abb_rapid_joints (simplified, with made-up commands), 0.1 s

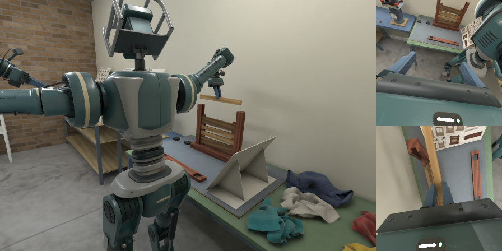R joints 15 128 -40 77 -61 97 -35, 184 -665 460, -34 -1 -94, -2 100 0, 15. L joints 97 83 -74 106 150 -83 -61, 362 258 531, -3 -86 -51, -100 4 -1, 110. Torso joints 479. Base. Camera -669 386 620, 71 -65 -26, -67 -74 3
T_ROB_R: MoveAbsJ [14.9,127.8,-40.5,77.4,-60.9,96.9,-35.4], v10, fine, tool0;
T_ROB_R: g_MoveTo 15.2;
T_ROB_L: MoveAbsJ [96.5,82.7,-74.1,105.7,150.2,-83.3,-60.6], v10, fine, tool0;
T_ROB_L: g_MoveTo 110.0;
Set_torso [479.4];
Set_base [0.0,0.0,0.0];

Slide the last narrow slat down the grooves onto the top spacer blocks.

T_ROB_R: MoveAbsJ [14.5,127.9,-40.3,77.7,-61.7,95.8,-34.6], v20, fine, tool0;
T_ROB_R: g_MoveTo 0.0;
